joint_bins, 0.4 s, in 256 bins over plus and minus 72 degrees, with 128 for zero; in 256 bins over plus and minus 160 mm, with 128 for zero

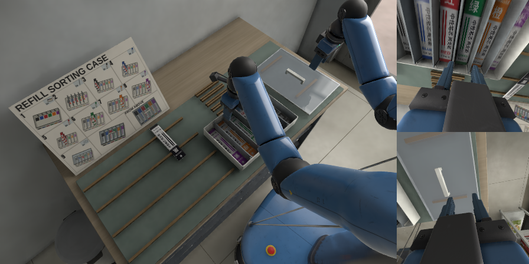R joints 34 -2 117 3 -110 -24, 376 -402 108, 10 -1 -99, -15 -99 0, 44. L joints -32 21 82 -2 -99 -155, 503 -39 77, 7 -1 -100, 11 99 0, 44. Torso joints 709. Base. Camera 246 395 830, 35 -34 -87, -76 -65 -5

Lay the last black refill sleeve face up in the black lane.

128 128 128 128 128 128 119 137 134 119 129 126 169 119 128 128 128 128
